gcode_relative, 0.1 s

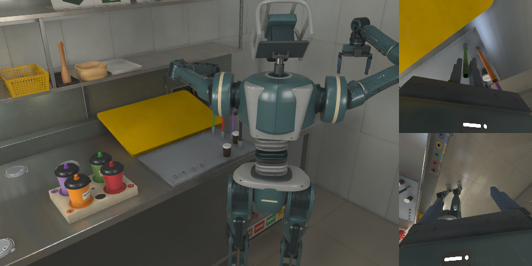R 401 -338 434, 0 0 -100, 0 -100 0, 110. L 527 336 176, 0 -1 -100, 9 -100 1, 17. Base. Camera -1324 20 902, 88 19 -43, 20 -98 -2

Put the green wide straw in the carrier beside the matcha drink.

T2 G91 G1 X0.1 Y-0.1 Z-0.4 A0.0 B0.0 C0.0 S15.3
